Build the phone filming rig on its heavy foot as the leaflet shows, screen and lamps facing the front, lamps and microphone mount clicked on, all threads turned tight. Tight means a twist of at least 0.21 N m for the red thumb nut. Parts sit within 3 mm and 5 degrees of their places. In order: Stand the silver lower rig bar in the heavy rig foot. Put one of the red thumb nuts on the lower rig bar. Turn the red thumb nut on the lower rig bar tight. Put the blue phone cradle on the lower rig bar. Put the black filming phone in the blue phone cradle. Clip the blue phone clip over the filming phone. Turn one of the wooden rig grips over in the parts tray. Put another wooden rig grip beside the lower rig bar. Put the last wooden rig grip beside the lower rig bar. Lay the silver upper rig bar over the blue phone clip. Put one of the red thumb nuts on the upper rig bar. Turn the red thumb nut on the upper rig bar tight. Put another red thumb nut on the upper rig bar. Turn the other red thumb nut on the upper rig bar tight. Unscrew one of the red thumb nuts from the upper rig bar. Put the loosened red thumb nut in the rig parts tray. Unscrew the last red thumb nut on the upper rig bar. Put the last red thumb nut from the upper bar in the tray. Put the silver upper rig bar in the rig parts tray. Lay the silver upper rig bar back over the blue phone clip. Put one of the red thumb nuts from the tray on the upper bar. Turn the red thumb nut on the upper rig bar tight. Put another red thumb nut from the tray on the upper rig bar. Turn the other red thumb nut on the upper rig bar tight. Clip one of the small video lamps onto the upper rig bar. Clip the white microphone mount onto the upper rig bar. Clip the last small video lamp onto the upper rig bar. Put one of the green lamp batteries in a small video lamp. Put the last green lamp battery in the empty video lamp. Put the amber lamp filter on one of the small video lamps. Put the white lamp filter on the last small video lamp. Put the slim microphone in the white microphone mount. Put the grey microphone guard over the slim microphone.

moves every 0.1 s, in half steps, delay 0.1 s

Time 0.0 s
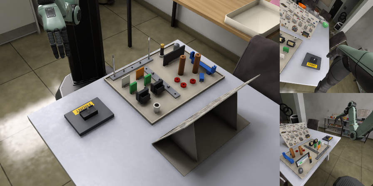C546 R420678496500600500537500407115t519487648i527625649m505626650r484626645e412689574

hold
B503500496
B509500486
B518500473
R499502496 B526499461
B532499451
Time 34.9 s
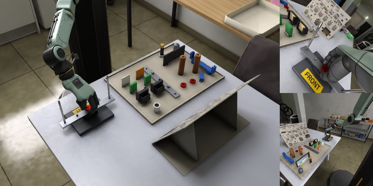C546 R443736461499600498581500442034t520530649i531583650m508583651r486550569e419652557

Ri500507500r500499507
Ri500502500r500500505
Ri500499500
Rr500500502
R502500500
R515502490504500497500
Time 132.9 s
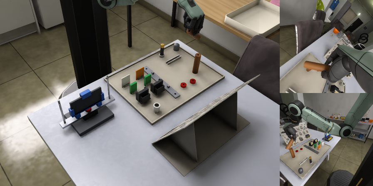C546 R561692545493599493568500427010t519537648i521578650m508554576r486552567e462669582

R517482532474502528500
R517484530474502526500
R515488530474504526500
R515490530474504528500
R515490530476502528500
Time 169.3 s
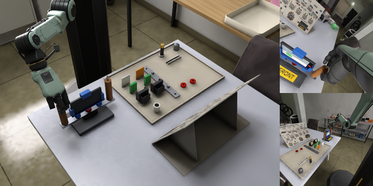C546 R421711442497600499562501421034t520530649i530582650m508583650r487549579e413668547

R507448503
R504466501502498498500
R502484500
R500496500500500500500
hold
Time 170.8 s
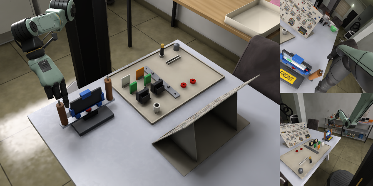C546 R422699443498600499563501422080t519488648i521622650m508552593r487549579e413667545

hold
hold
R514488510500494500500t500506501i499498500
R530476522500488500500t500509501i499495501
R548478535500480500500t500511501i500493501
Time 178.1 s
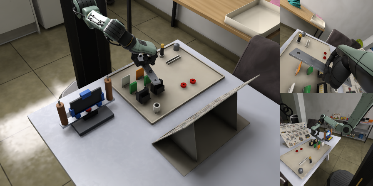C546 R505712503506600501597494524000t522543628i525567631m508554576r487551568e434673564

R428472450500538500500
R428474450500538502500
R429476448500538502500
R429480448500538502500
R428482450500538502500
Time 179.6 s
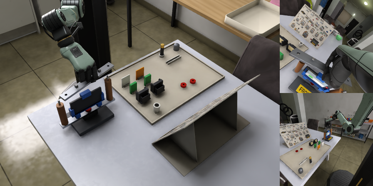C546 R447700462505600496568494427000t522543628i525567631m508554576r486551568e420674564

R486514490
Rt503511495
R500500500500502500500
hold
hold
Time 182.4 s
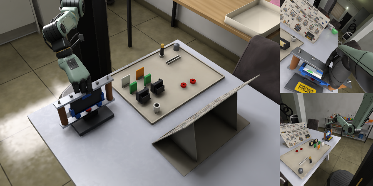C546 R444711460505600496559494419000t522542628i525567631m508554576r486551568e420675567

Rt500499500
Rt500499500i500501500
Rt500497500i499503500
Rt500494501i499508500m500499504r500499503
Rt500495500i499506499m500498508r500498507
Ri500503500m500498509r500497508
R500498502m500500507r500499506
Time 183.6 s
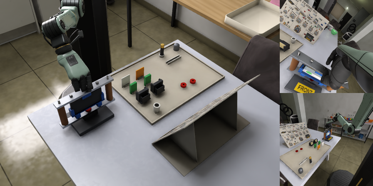C546 R444707460505600496559494419008t522536628i524575631m508552589r487548579e420675567

hold
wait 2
Rt500500501i499502502m500500501
Rt501492510i499512512m499501511
Rt501474520i498528519m498516540
Rt498459517i502540514m498552555
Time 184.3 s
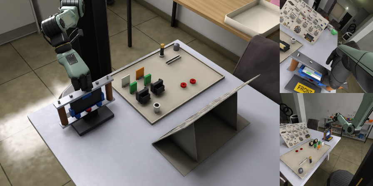C546 R444706460505600496559494419018t523532636i523585641m507552598r487549579e420675566

Rt499466508i507530505m500567543
Rt498478500m502553517
Rt498490499i505507499m502526502
Rt498495499i503505499
hold
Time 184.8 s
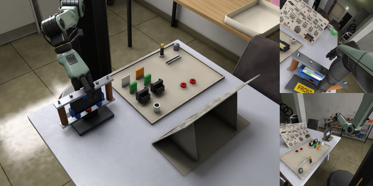C546 R444706460505600496559494419115t520489648i530624650m508624650r487549579e420675566

hold
R504480501t500503501i500495501m501497500
R513462506500498500500t500507501i500491501m501493500
R535454515500496502500t500509501i500490500m500490500
R559458525500496502500t500510500i500490500m500490500
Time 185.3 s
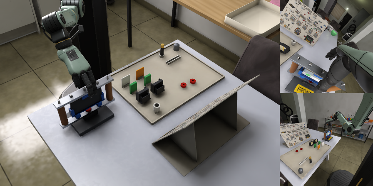C546 R446700461504600495559494420107t519493649i531617650m508620650r487549579e420675565

R578474535502494500500t500510500i500490500m500490500
R589494541502492500500t500510500i500490500m500490500
R593506542502492502500t500510500i500490500m500489500
R593516542502492500500t500511500i500490500m500489500
R591522541500492500500t500510500i500490500m500489500
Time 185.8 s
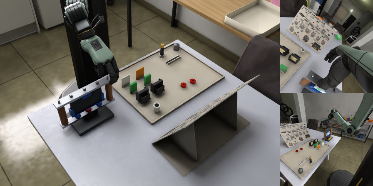C546 R469697471503600497565496424074t519509649i531601650m508603650r487549579e425675569

R589526541500492500500t500510500i500489500m500489500
R589530541502492500500t500510500i500489500m500489500
R587534541502492500500t500509500i500495500m500495500
R587536539500492500500t500508500i500496500m500495500
R587538539500494498500t500503500m500496500
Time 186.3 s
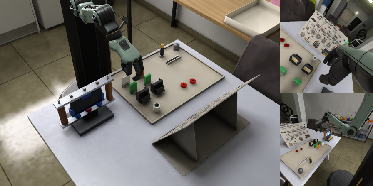C546 R494705482502600498570497429044t519524649i531586650m508588650r487549579e429676573

R587538539500494498500t500500499m500499500
R585538538500492500500t501505499i500496499m500497499r500500499
R585540538502492500500t500502500i500499500m500499500r500500501
R585542538502494500500i500501500
R585544538500494498500r500500501
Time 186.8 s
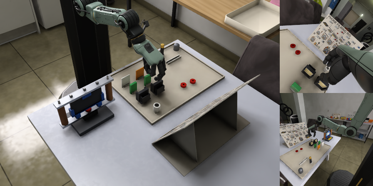C546 R518716493501600499575499433036t520529648i531583650m508584650r487548580e435675574

R585546538500492498500i500501500
R583546538500492500500
R582548536500494500500
R580550534500494498500
R578550535500494498500
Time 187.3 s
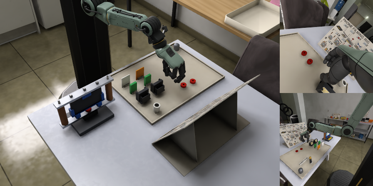C546 R541729504500600499579500438037t519528649i531584650m508584650r487549580e445673571

R565548531500494500500
R552544522
R530536512502498498500
R513526504
R502514500
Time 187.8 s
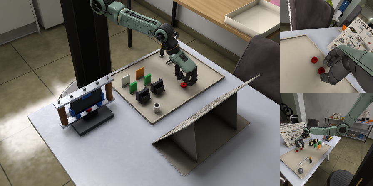C546 R555741510499600500581501442037t519528649i531584650m508584650r487549580e456669569

hold
hold
R500512498
R499524496
R497524496
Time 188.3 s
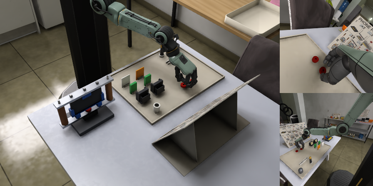C546 R555744510500600500581500442037t519528649i531584650m508584650r487549580e456669568

R500518498
hold
R498502502
hold
hold
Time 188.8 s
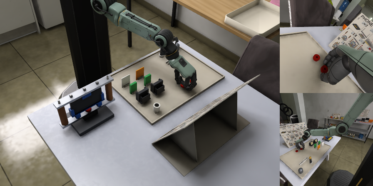C546 R555748510500600500581500442037t519528649i531584650m508584650r487549580e457668568

Rt500502500i500498500m500498500
Rt500505500i500495500m500495500
R500500500i500495500m500495500
Rt500504500i500494500m500495500
Rt500504500i500494500m500495500
Rt500504500i500494500m500495500
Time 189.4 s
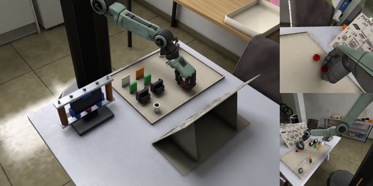C546 R555748510500600500581500442026t520533649i531579650m508579650r487549580e457668568

Rt500499500i500499500m500495500
Rt500502499i500498499m500499499
Rt501507499i499496499m500498499r500500498
Rt501510498i499496499m500498499r500500496
hold
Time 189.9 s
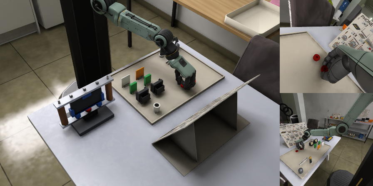C546 R555748510500600500581500442022t520534649i531575650m508575650r487549580e457668568

Ri499495499m500496499r500500496
Rr500500497
Rr500500497
Rr500501497
R500496500
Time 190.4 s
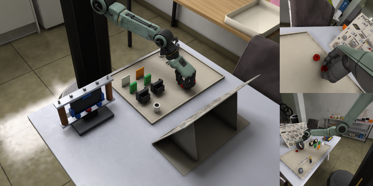C546 R555747510500600500581500442021t520535649i531575651m508575650r487549574e457668568

R496480499r500501497
R487460494500498498500
R466444487500496498500r500501497
R444434480500496500500t501509498i499494498m500496498
R427434475500494502500t501510498r500501498
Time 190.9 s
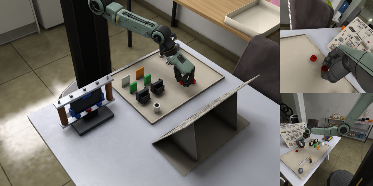C546 R552740508501600500582499443021t520535649i531575651m508574650r487550569e452670569

R419438470500492502500t501511497i499494498m500495498r500501499
R414444469500492500500
R412446467500494500500
R410450467502494502500
R408452467502492502500
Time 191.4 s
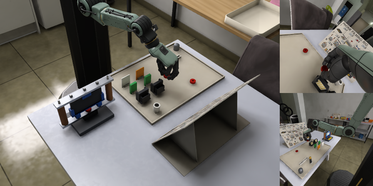C546 R529723501502600499585498448020t520536649i531575650m508574650r486552567e439675573

R408454465500492502500
R407456464500492502500
R406458466502492502500
R403460464500492502500
R403462464500492502500
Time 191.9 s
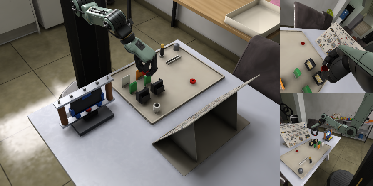C546 R504710492502600499589498455020t520536649i531575650m508574650r486552567e431676573

R403462464502492502500
R403464462502492502500
R405470462500492502500
R412478467501494504500
R425486473501496504500
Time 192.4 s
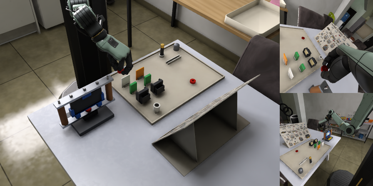C546 R477700482503600499592497462020t520536648i531575650m508574650r486552567e426675567

R451500481502496502500
R474510488
R491510495t500509498m500496498
R498504498t500507499i499495499m500497499
hold
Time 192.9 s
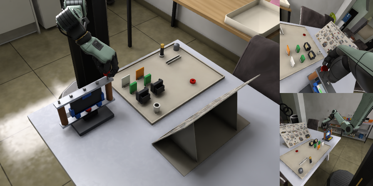C546 R466700478502600500593498464020t520535649i531575650m508574650r486552567e424674563

hold
R500506502498500500500t501508498
R503512504498500498500
R503514504
R500514500
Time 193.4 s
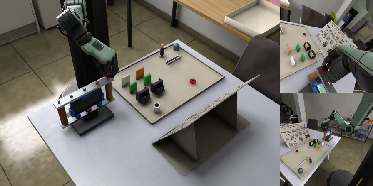C546 R466701478502600499593498464020t519535649i531575650m508574650r486552567e424674565

R500514500
R500512500
R500508500
hold
hold
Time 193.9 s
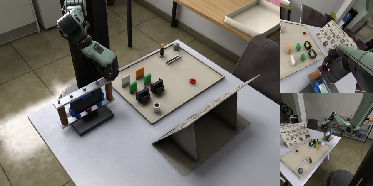C546 R466705478502600499593498464020t519535649i531575650m508574650r486552567e424675566

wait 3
R500500502
hold
hold
Rt501504499i500498499m500498499
Rt501500500i500500501m500499500
Rt500499500i500501500m500501500
hold
Rt500499500i500501499m500501500
Rt500499500i500502500m500502500
Rt500495500i500506500m500506500r500500501
Rt500493500i500509500m500510500r500498505
R500500500t500491500i500510500m500511500r500497508
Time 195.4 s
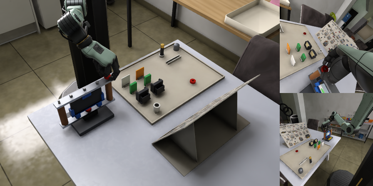C546 R466705479502600499593498464031t519531649i531580650m508580650r486551568e424675566

Rt500491500i500509500m500509500r500497508
Rt500495500r500499506
Rr500500504
hold
hold
R510502497
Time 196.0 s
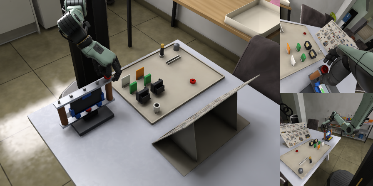C546 R466705479502600499593498464051t519521649i531591650m508591650r487548579e424675566

R525504490503500504500
R530504495
R526500508500500502500
R524500514t501503500
R530500510t503506500
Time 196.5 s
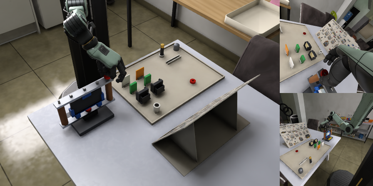C546 R471705478500600501593501464055t517517649i531591650m508591650r487548579e425674564

R532500499t503508499
R528500486t501510499
R520498475t499510499
R507498469t496509499
R495500468t493505499
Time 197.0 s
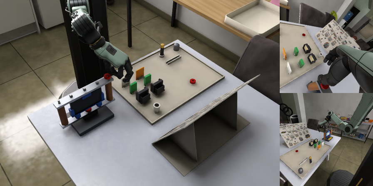C546 R478705478500600501593501464050t526522649i531591650m508591650r487548579e427674563

R483500470t492500500
R475500480t492496500
R468502491t493492501
R468502503t495489501
R470502515t499487502
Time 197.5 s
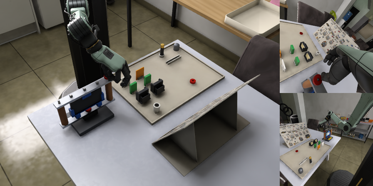C546 R474705471500600500593500464040t517532647i531591650m508591650r487548579e427672558

R479502523t502487502
R490500530t505490501
R501500530t507494501
R512500528t507498500
R521502519t505502500
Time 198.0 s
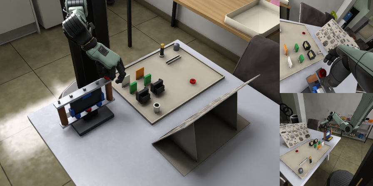C546 R470705477500600500593500464057t516515649i531591650m508591650r487548579e425674563

R528500508t504504500
R528500496t502505500
R524500486t500506500
R517500477t498508499
R508500471t496509499
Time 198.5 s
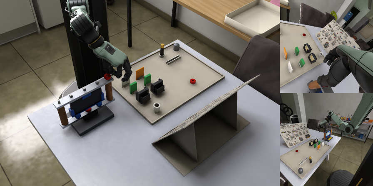C546 R477705479500600501593500464057t524515649i531591650m508591650r487548579e427674564

R497500468t492508499
R485500466t490506500
R473500472t487501500
R466500487t488495500
R466502503t491491501
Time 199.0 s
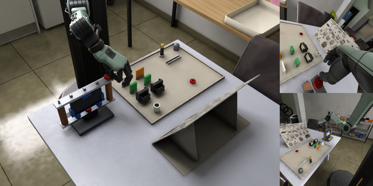C546 R476705472500600501593500464040t522532647i531591650m508591650r487548579e428672558

R470502515t496488501
R479502523t500488501
R490502530t503490501
R501500530t506494501
R512500526t508498501
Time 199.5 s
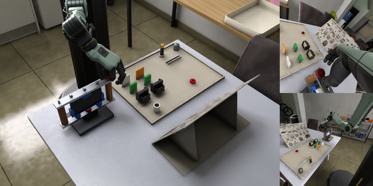C546 R470705475500600500593500464053t511519648i531591650m508591650r487548579e425674562

R521500521t509501501
R528500510t506504500
R528500496t504507500
R524500484t502508500
R517500477t499508500
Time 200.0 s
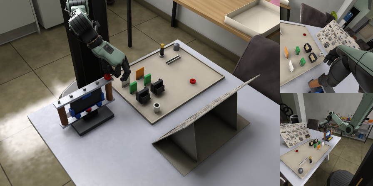C546 R476705479500600500593500464057t523515649i531591650m508591650r487548579e426674565

R508500471t496508499
R497500468t493507499
R485500468t490505499
R474500476t488500500
R466500487t489495500
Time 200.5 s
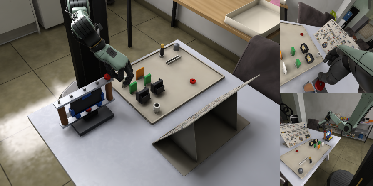C546 R478705473500600501593500464043t526529648i531591650m508591650r487548579e428673559

R466502501t491491501
R470502515t496488501
R480502525t500488501
R488502530t503490501
R501502530t506493501
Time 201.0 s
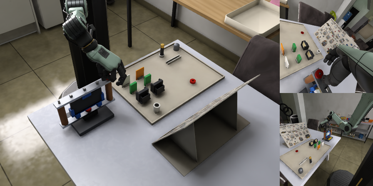C546 R470705474500600500593500464049t511523648i531591650m508591650r487548579e426673561

R512500528t508497501
R521500521t507502501
R528500508t506504500
R528500496t504506500
R524500486t501508500
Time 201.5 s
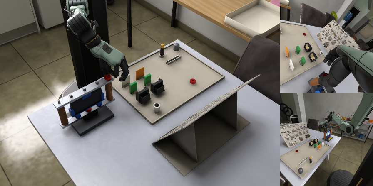C546 R474705480500600500593500464058t521514649i531591650m508591650r487548579e426674565

R517500477t499509500
R508500471t496509499
R497500468t493508499
R485500466t490505499
R474500474t488500500
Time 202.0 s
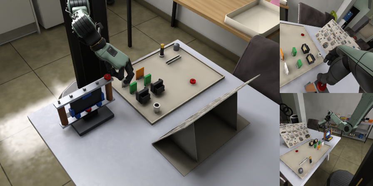C546 R478705475500600501593500464046t528526648i531591650m508591650r487548579e428673560

R466500489t490495500
R466500503t493491500
R470500515t497489501
R479502523t501489501
R488502530t504490502
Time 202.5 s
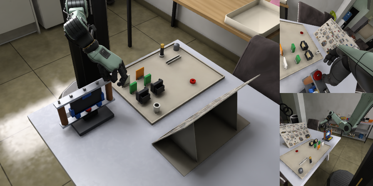C546 R471705472500600500593500464045t513527647i531591650m508591650r487548579e426673559

R488504528t506492501
R477502522t508496501
R474500514t506501500
Rt502504500
R496502501t500505500
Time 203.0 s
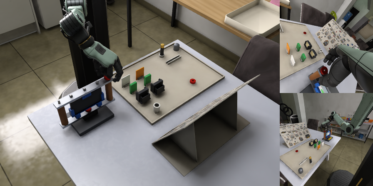C546 R467705479500600500593500464055t519517649i531591650m508591650r487548579e424675565

hold
hold
R515500494
R527502490
R528502500
